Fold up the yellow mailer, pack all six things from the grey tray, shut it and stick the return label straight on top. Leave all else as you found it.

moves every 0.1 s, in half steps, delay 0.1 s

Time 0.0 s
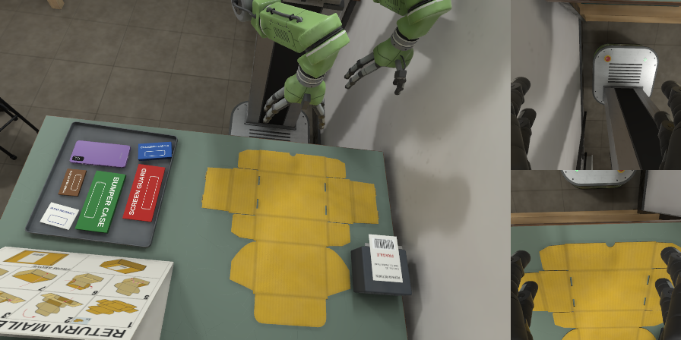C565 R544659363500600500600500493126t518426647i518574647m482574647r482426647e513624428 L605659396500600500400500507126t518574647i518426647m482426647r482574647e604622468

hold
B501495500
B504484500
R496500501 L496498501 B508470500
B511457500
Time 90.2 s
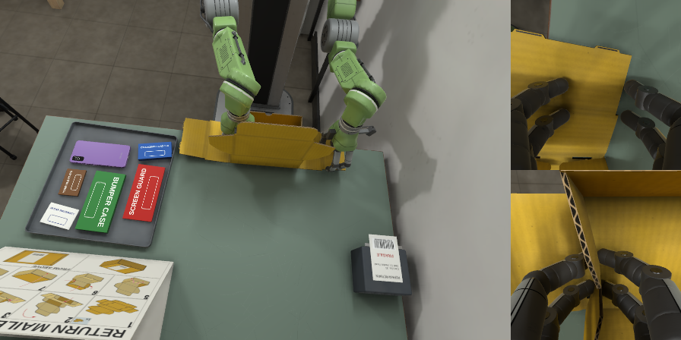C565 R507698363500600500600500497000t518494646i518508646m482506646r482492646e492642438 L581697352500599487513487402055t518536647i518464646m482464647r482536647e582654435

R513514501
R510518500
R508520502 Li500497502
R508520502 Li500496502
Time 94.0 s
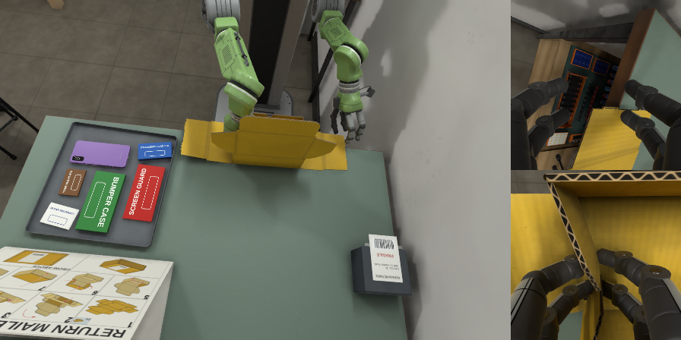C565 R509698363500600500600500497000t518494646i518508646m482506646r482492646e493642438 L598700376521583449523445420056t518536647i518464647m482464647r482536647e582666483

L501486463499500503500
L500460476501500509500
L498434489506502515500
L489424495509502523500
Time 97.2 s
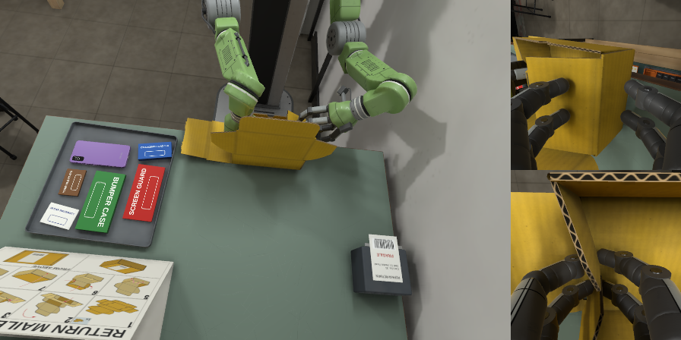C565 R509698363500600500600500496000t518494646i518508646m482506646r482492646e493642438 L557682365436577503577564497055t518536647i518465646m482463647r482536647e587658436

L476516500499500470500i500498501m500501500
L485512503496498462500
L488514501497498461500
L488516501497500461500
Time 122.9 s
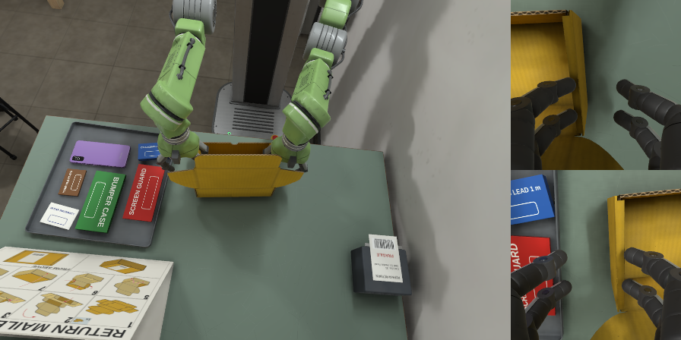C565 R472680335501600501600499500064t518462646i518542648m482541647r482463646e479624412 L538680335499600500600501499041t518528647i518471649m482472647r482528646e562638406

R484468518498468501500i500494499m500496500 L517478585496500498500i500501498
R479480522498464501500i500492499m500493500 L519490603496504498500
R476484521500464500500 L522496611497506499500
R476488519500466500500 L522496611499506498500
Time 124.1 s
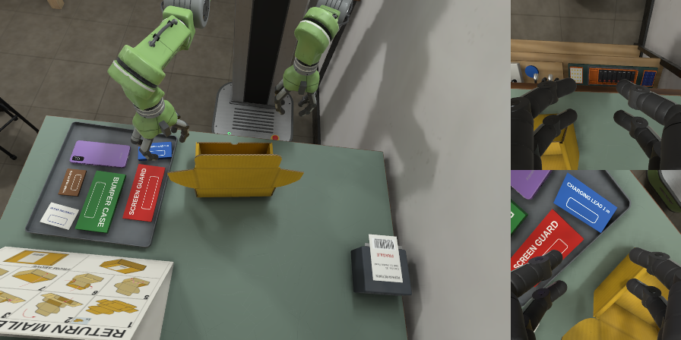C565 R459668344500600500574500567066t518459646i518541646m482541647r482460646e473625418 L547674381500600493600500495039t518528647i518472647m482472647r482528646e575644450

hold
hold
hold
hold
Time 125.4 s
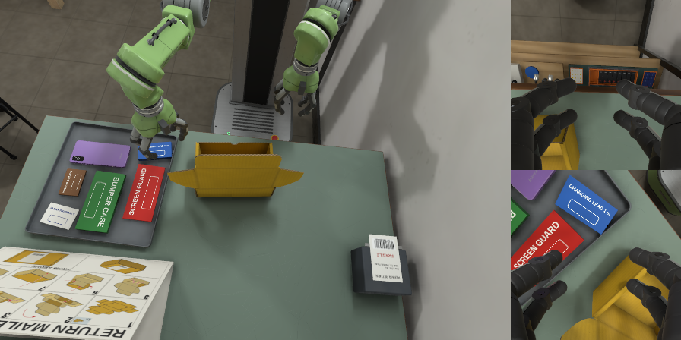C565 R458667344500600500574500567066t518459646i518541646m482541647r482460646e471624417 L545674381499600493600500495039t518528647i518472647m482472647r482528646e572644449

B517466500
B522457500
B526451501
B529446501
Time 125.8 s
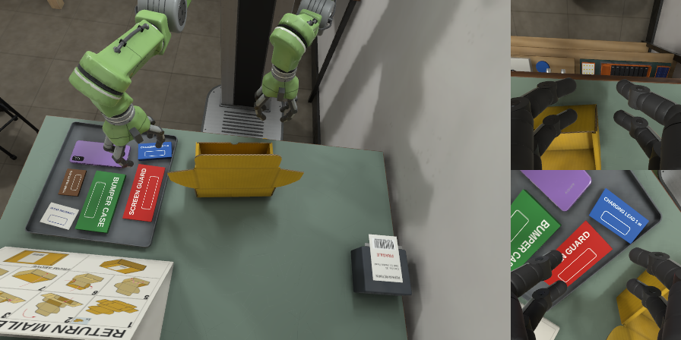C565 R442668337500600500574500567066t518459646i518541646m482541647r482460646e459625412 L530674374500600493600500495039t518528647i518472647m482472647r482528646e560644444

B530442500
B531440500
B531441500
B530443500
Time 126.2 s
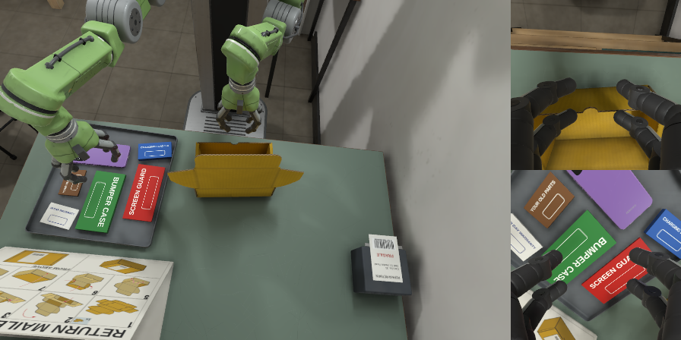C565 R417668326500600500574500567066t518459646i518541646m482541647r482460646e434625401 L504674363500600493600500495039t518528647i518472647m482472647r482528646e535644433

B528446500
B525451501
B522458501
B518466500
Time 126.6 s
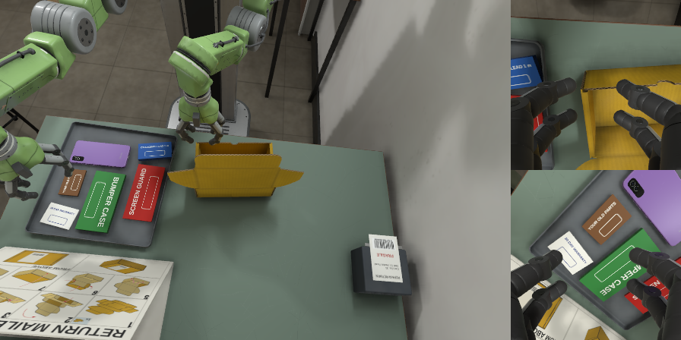C565 R393669316501600501574499567066t518459646i518541646m482541647r482460646e410625391 L481674353500600493600499495039t518528647i518472647m482472647r482528646e511644423

B513475500
B507485500
hold
hold
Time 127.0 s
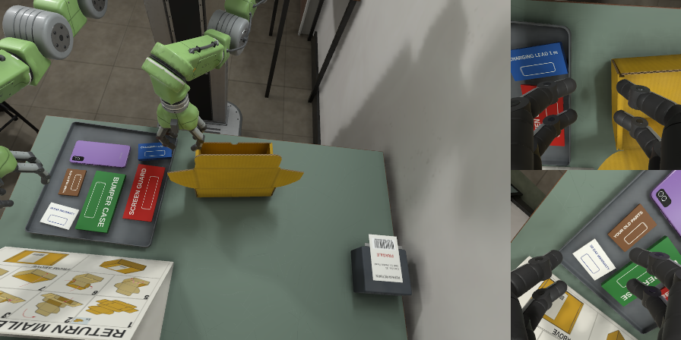C565 R383669312501600501574499567066t518459646i518541646m482541647r482460646e398624386 L471674349500600493600499495039t518528647i518472647m482472647r482528646e499644419

hold
hold
hold
hold
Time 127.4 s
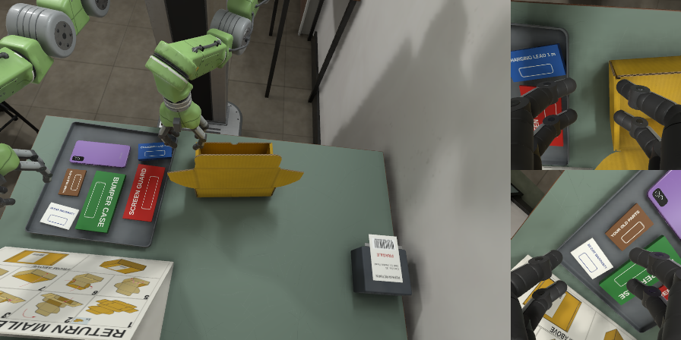C565 R385668312500600500574500567066t518459646i518541646m482541647r482460646e398624386 L472674350500600493600500495039t518528647i518472647m482472647r482528646e499644418

hold
hold
hold
R519502521500490500500t500498500i500501500m500501500r500498500 L526498492503500501500
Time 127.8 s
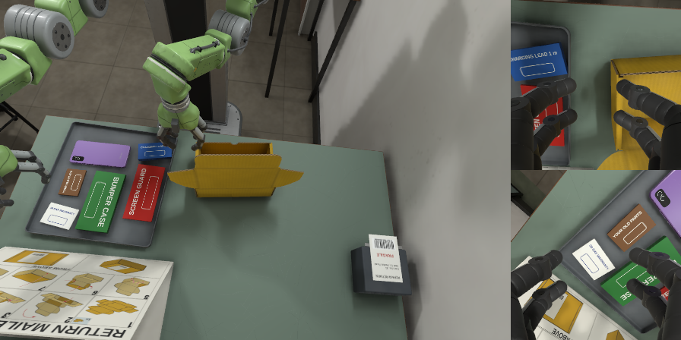C565 R384668312500600501574499567066t518459646i518541646m482541647r482460646e398625386 L471674349500600493600500495039t518528647i518472647m482472647r482528646e499644418

R535508541500476500500 L549496479506500501500
R551512560500464500500 L571494466508500502500
R562514574500458500500 L587494460510500500500
R572516584500452500500 L596494459512500499500
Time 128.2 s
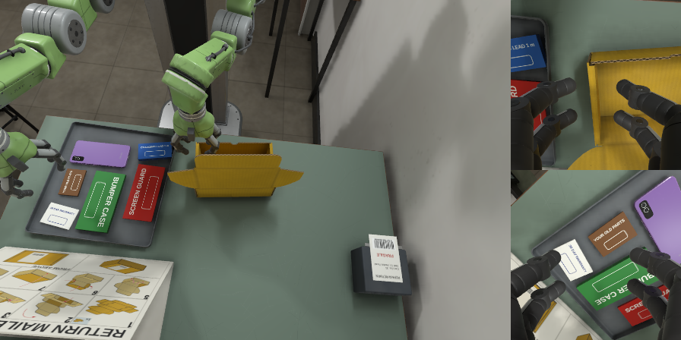C565 R392670321500600500560500580068t518458646i518542646m482542647r482458646e401629393 L483673344499600499600501495039t518528647i518472647m482472647r482528646e501641415

R577518588502448499500 L601494463509502499500
R578520590503446501500 L604494475506504498500
R570526588503448501500e524512585 L606496488502504499500e515490487
R541542574502458499500 L605498498499506498500e529492497
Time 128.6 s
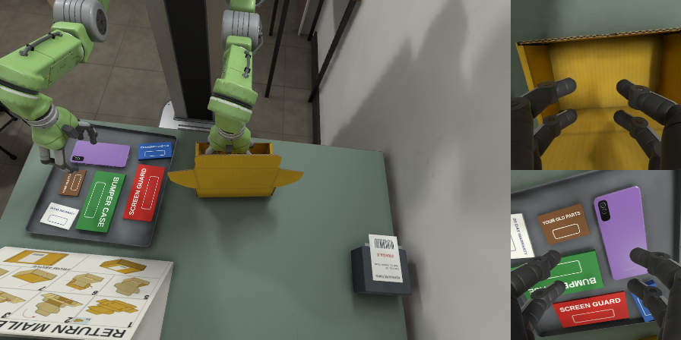C565 R407674340499600499526501597069t518457646i518542646m482542647r482458646e408637411 L504673338499600506600502493039t518528647i518472647m482472647r482528646e506634408

R511558555502470499500e503520532 L606498503499506498500e529496497
R488560532503484498500e498538528 L607500505499506498500e517498496
R477544513502494499500e497522509 L606500503499506498500e532498490
R483526504 L606500503499514498500
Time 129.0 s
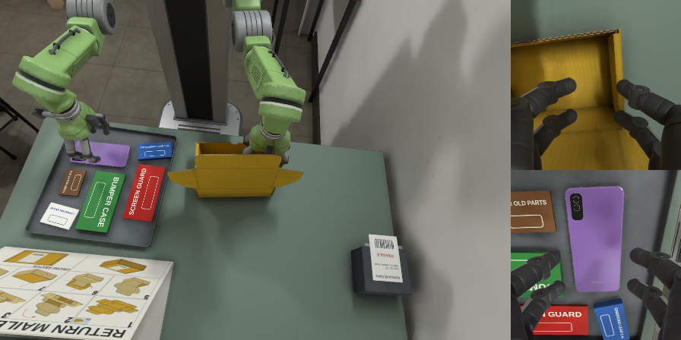C565 R409686350500600500508500600069t518457646i518542646m482542647r482458646e409642424 L527673338499600505599502489039t518528647i518472647m482472647r482528646e513633407

L603496505498522501500
L588496508495534503500
L572496509492544506500
Re501498497 L557498509492550506500e525500498
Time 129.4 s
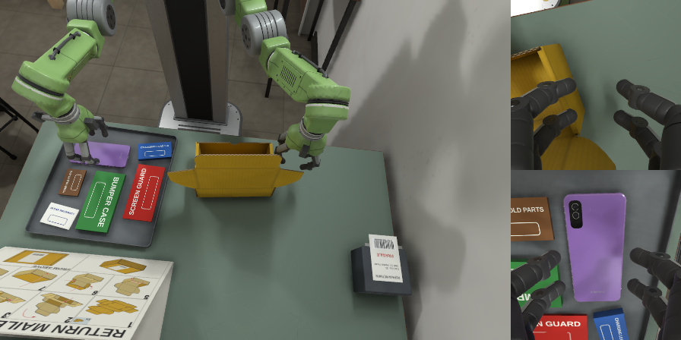C565 R408687350500600500508500600069t518457646i518542646m482542647r482458646e409644424 L547672339497600503595504469039t518528647i518472647m482472647r482528646e520631406

L550496509493552507500e524498496
L547496509493550507500
Re499514498 L547496509492550506500
L547496509492550506500e526490492
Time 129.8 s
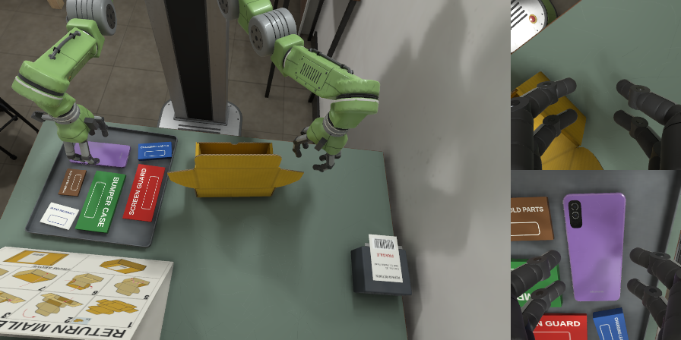C565 R407687350500600500508500600069t518457646i518542646m482542647r482458646e409643424 L559672341492600500577507436039t518528647i518472647m482472647r482528646e526630405

L547496509495550506500e529488490
L541496506495544506500
L533498506493536505500
L521498505497520502500
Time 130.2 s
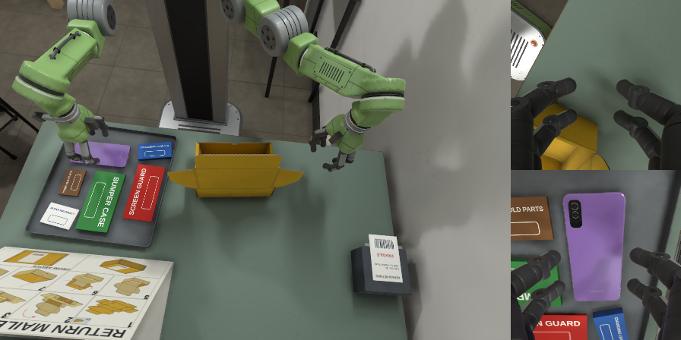C565 R408687350500600500508500600069t518457646i518542646m482542647r482458646e409644424 L568672342486599500550507414039t518528647i518472647m482472647r482528646e532627404

hold
L498496501499502498500
hold
hold
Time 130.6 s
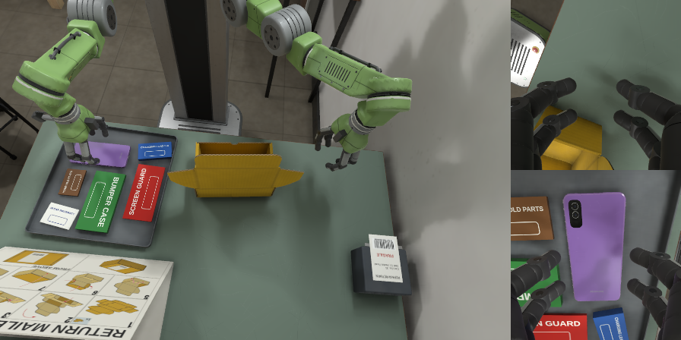C565 R408687350500600500508500600069t518457646i518542646m482542647r482458646e409644424 L570672342486599499545506411039t518528647i518472647m482472647r482528646e533626403

hold
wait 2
R496500501 L497498502
hold
hold
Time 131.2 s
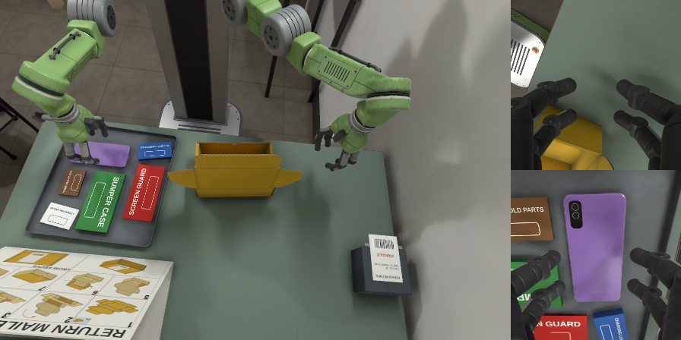C565 R407688349500600500508500600069t518457646i518542646m482542647r482458646e409644424 L570672342486599499545506411039t518528647i518472647m482472647r482528646e533626403

hold
R499516503
R498532501501502497500
R500534500 L498498501
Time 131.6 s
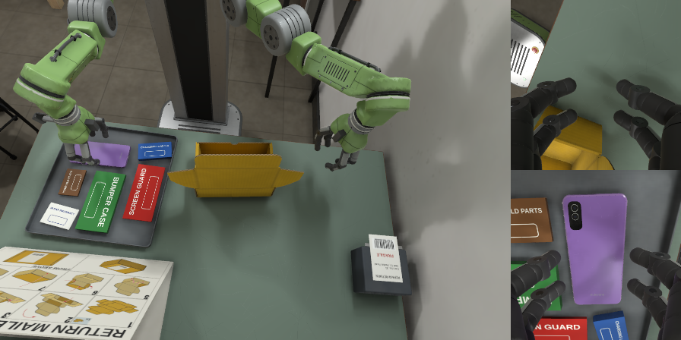C565 R407691349500600501508499600069t518457646i518542646m482542647r482458646e408646424 L570672342486599499545506411039t518528647i518472647m482472647r482528646e533626403

R498528501e499522498 Le501498497
R499522503
R499518503499500498500
R498510501
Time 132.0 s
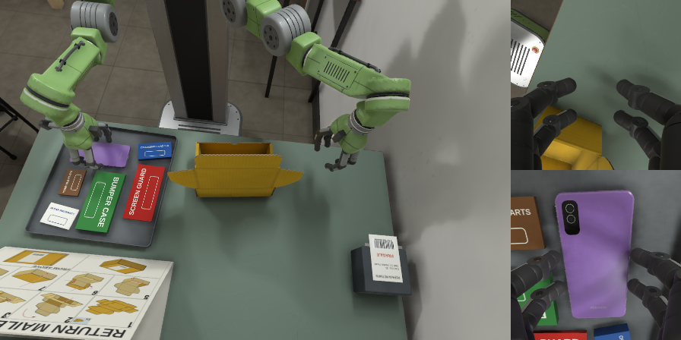C565 R407696349501600501508499600069t518457646i518542646m482542647r482458646e408649424 L570672342486599499545506411039t518528647i518472647m482472647r482528646e533626403

hold
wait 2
Rt500505500r500505500
hold
Rt500505500r500505500
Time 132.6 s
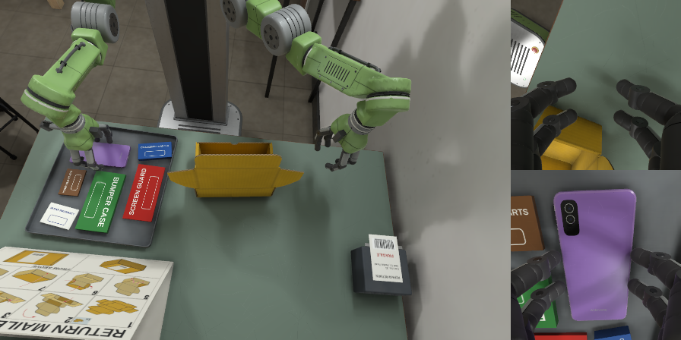C565 R407697349502600501508499600068t518459646i518543646m482543647r482459646e408650424 L570672342486599499545506411039t518528647i518472647m482472647r482528646e533626403

Rt500499500r500500501
Rt500505500i500491500m500491500r500507500
Rt500506499i500489499m500490499r500509499
Rt500507499m500490499
Rt500507499i500490499m500491499r500510499
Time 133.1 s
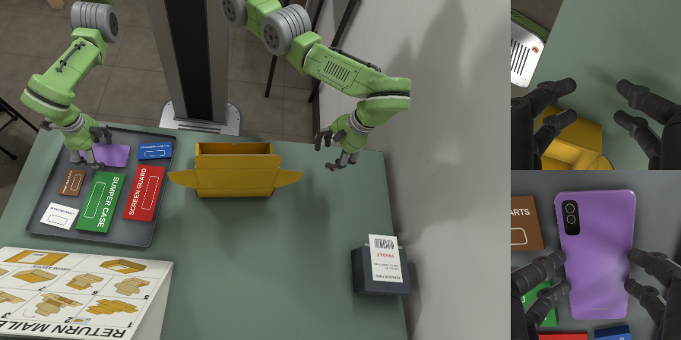C565 R407696349502600500508500600056t518465646i518538646m482538646r482465646e408650424 L570672342486599499545506411039t518528647i518472647m482472647r482528646e533626403

Rt500506500i500490499m500490499r500511499
Rt500505500i500488499m500488499r500512498
Rt500506499i500487498m500487498r500514497
R499502503t500507499i500485498m500485498r500515497
R499498503t500508498i500484497m500484497r500517496
R498490501t500509498i500482497m500482497r500518496
R498480501t500510498i500481497m500481497r500520496
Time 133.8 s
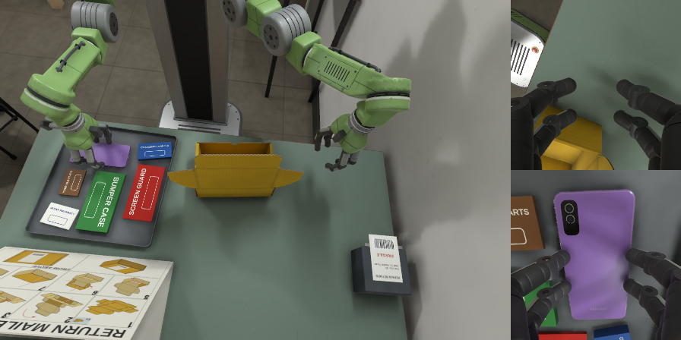C565 R407696349501600501508499600054t518467646i518538646m482538647r482465646e408649425 L570672342486599499545506411039t518528647i518472647m482472647r482528646e533626403

R499472503t500511497i500480496m500480496r500521495
R499472503
R499474503
R498478501
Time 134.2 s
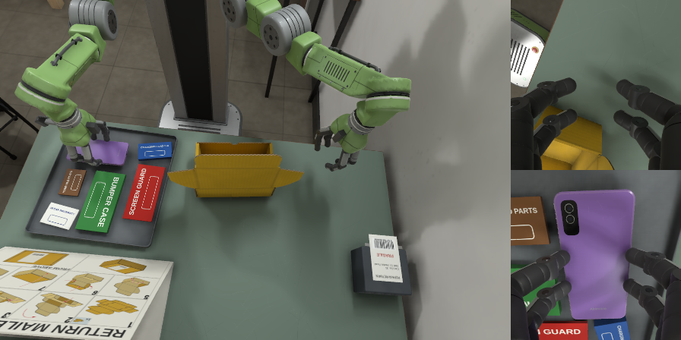C565 R407690349501600500508500600054t518467646i518537646m482538647r482465646e408646424 L570672342486599499545506411039t518528647i518472647m482472647r482528646e533626403

R498486501
hold
hold
hold
R513480501
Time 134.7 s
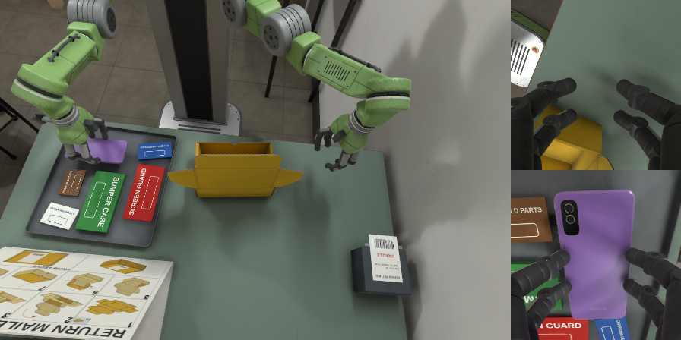C565 R407689349502600500508499600054t518467646i518537646m482538647r482465646e408645424 L570672342486599499545506411039t518528647i518472647m482472647r482528646e533626403

R529462500500498500500
R550444495e512470482
R566438491500496500500e518470476 L499498503
R589448488500494500500e523476470
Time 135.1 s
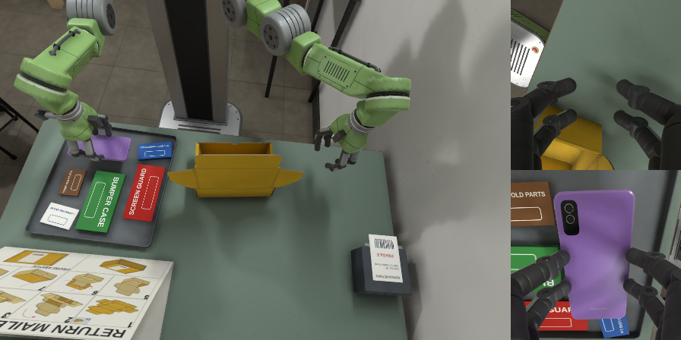C565 R415680348501600500507500600054t518467646i518537646m482538647r482465646e411640421 L570672342486599499545506411039t518528647i518472647m482472647r482528646e533625403

R605464487500494500500
R614478486500494500500
R618486485500494500500
R619492487499494498500
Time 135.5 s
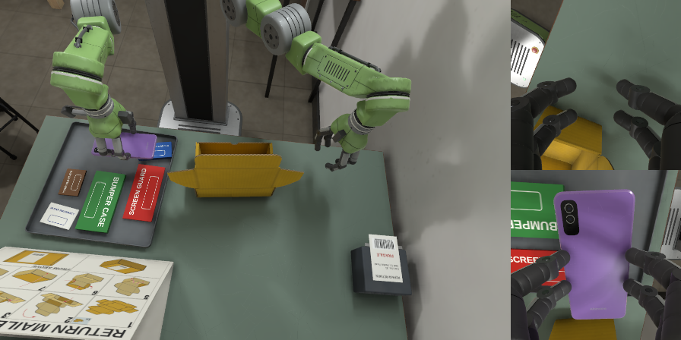C565 R435674346500600501503499600054t518467646i518537646m482538647r482465646e416636416 L570672342486599499545506411039t518528647i518472647m482472647r482528646e533625403

R618494485499494498500
R617494488499496498500
R617494488499496498500e558478465
R619498489e563478464
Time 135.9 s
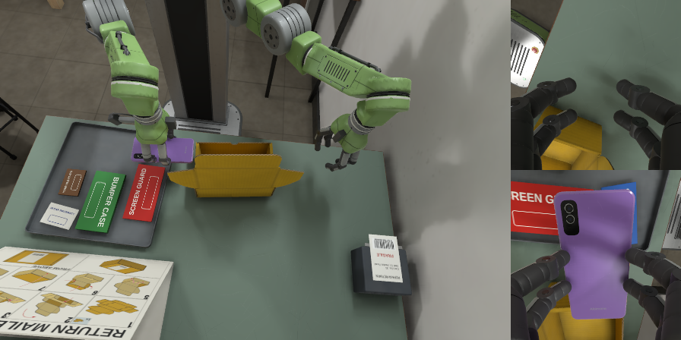C565 R464673342499600501499499600054t518467646i518537646m482538647r482465646e431631406 L570672342486599499545506411039t518528647i518472647m482472647r482528646e533625403

R619498489496498498500e564478466
R619500489496498498500
R616500489498498497500
R604504490498498497500
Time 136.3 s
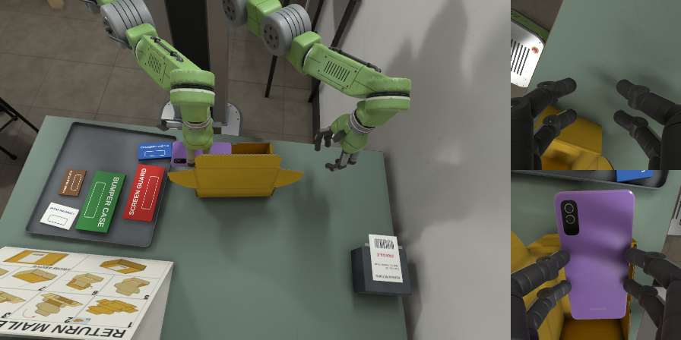C565 R486673340499600501497499600054t518467646i518537646m482538647r482465646e442627401 L570672342486599499545506411039t518528647i518472647m482472647r482528646e533625403

R588512491
R553536493
R517558493
R498570494
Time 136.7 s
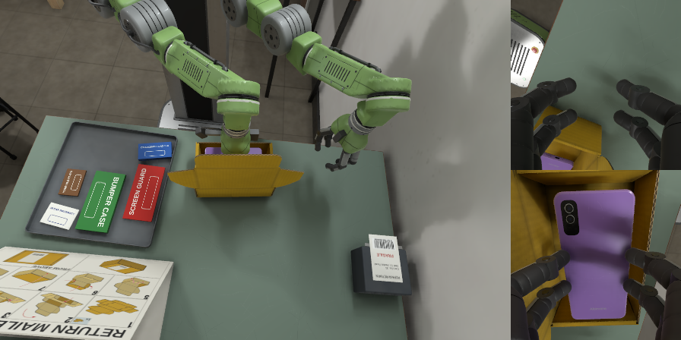C565 R506679338499600501497499600054t518467646i518537646m482538647r482465646e454625395 L570672342486599499545506411039t518528647i518472647m482472647r482528646e533625403

R494568495
R495554496
R496540498
R499528498
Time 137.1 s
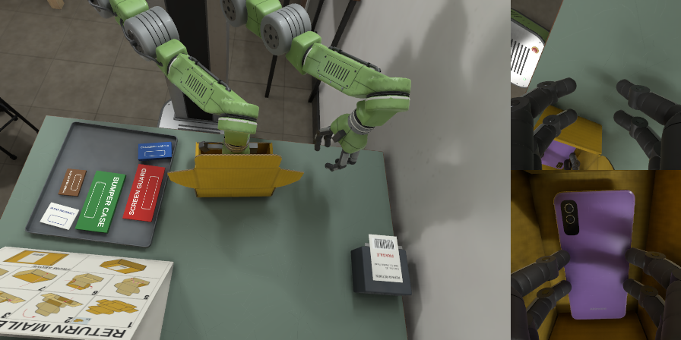C565 R505691337500600500497500600054t518467646i518537646m482538647r482465646e454629395 L570672342486599499545506411039t518528647i518472647m482472647r482528646e533625403

R497522499
R497512502
hold
hold
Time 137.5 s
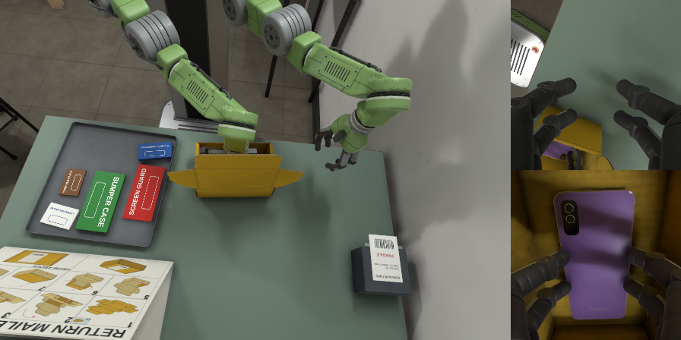C565 R506696337500600500497500600054t518467646i518537646m482538647r482465646e454631395 L570672342486599499545506411039t518528647i518472647m482472647r482528646e533625403

R497500502t500510498i500482497m500482497r500519496
Rt500502500i500491499m500491499r500509499
Rt500493500i500502500m500501500r500497500
Rt500490500i500506500m500505500r500493500
Ri500507500m500507500r500492500
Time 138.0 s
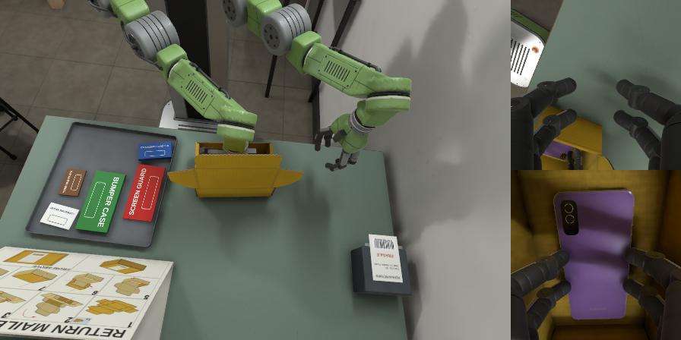C565 R506696337501600500497500600055t518466646i518537646m482537647r482464647e453631395 L570672342486599499545506411039t518528647i518472647m482472647r482528646e533625403

Ri500507500m500507500r500494500
Ri500502500m500503500r500498500
hold
R498488501i500499500m500499500
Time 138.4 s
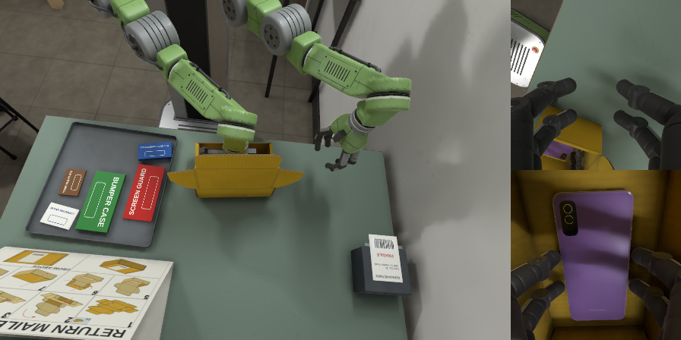C565 R505697337500600500497500600070t518457646i518544646m482544647r482457647e453632395 L570672342486599499545506411039t518528647i518472647m482472647r482528646e533625403

R498472504t501499501
R499450506
R498428508
R481416511501506502500t500501500
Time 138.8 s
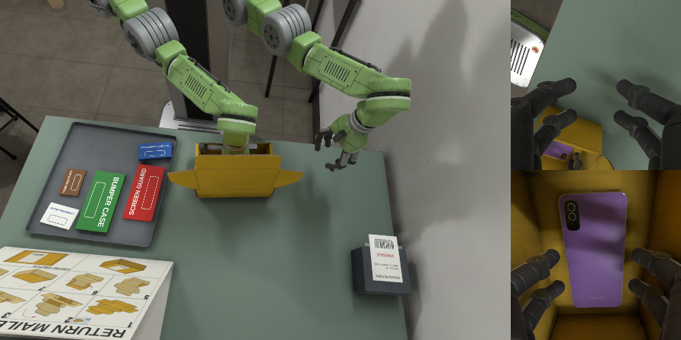C565 R505687337501600499497501600071t519456647i518543646m482543647r482457647e453628396 L570672342486599499545506411039t518528647i518472647m482472647r482528646e533625403

R451416514501518502500
R416438516500534500500
R385466516502546499500
R370488516503552501500
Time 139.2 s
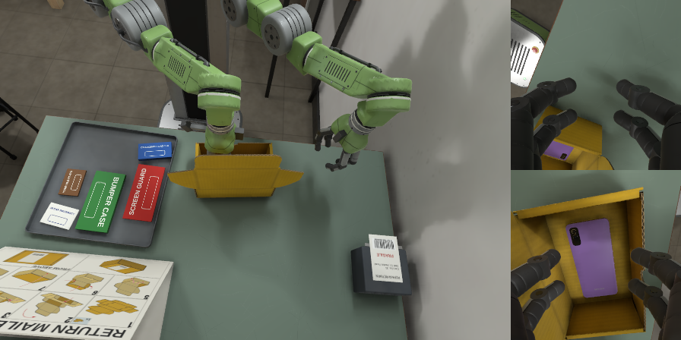C565 R490674340501600498519501598070t519457647i518543646m482543647r482457647e443626401 L570672342486599499545506411039t518528647i518472647m482472647r482528646e533625403

R368494515504556502500
R379496510504556502500
R399498501504558502500
R421502494501558502500e469508504 Le502498499
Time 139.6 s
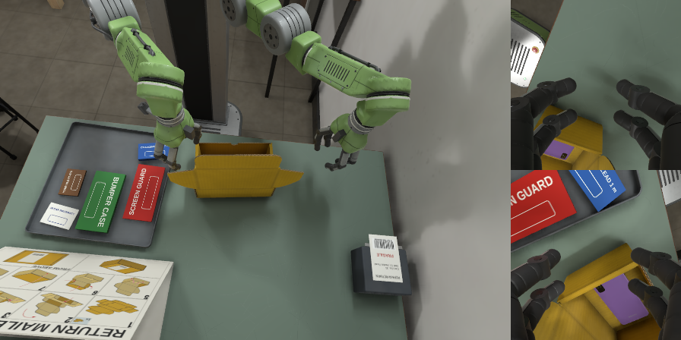C565 R467673341501600499552500585070t519457647i518543646m482543647r482457647e431627407 L569672342486599499545506411039t518528647i518472647m482472647r482528646e533625403

R437504485501558502500e479512495 Le500496500
R450504481501558502500e487502487
R463502477501556502500e492494484
R470506477500554500500e498496489 Le502508496
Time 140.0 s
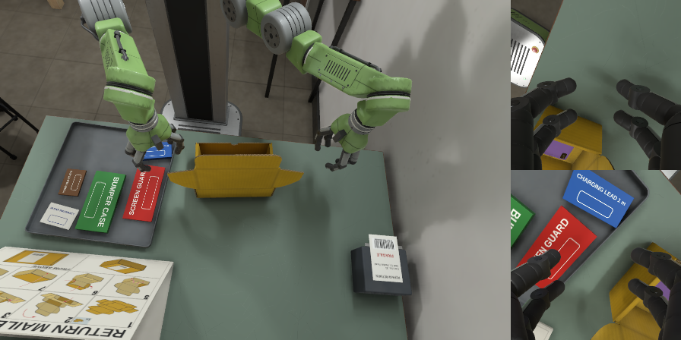C565 R455673337500600499583500556070t519457647i518543646m482543647r482457647e425629407 L570672342486599499545506411039t518528647i518472647m482472647r482528646e533625403

R474508476500552500500
R476508475500552500500
R475510471500554500500
R471522464500554500500
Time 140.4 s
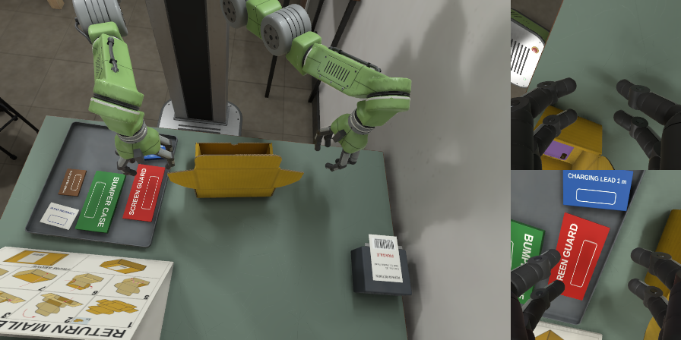C565 R450675332500600500598500520070t519457647i518543646m482543647r482457647e424627404 L570672342486599499545506411039t518528647i518472647m482472647r482528646e533626403

R466538458499550498500
R469548461497534499500
R473548468497516499500
R482536481
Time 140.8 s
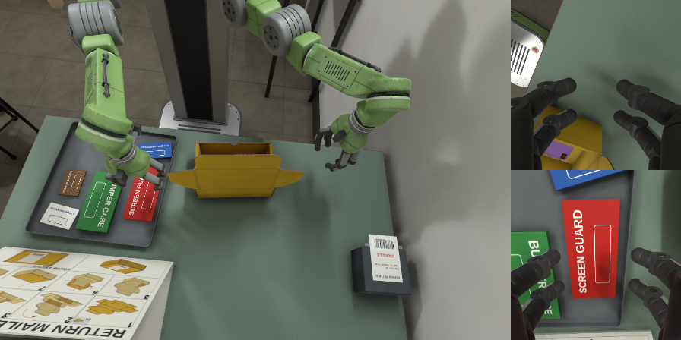C565 R444684323500600501599500489070t519457647i518543646m482543647r482457647e423628397 L570672342486599499545506411039t518528647i518472647m482472647r482528646e533626403

R491516494
hold
hold
hold
